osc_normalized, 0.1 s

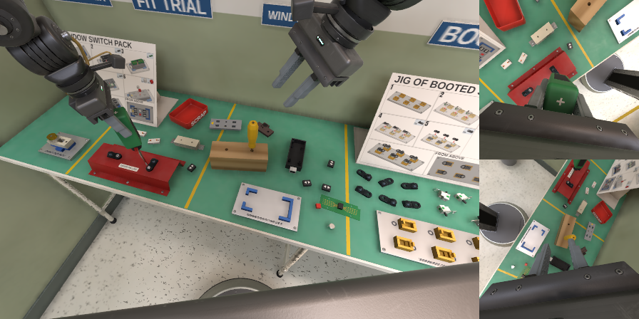R 453 -132 368, 17 43 -88, 88 33 33, 35. L 541 239 235, 7 -21 -97, -95 -32 0, 42. Base. Head -6 53. Camera 125 -8 606, 60 -7 -80, -11 -99 0

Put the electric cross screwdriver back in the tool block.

[0.000, 0.000, 0.000, 0.000, 0.000, 0.000, 0.36, -0.002, -0.042, 0.042, 0.000, 0.001, -0.027, 0.46, 0.000, 0.000, 0.000, 0.000, 0.000]
